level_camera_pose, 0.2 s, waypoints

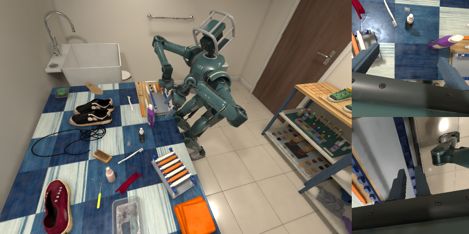R -6 755 1049, 1 100 0, 96 -1 29, 17. L 10 579 661, -50 86 -6, -10 1 99, 110. Base. Camera 1594, 7 69 72, 100 -10 0
R498689512501600500596499529017 L502645415450586494490501599110 B500500500

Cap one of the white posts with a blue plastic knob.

R494685518500600500596500529027 L503645415 B500499500
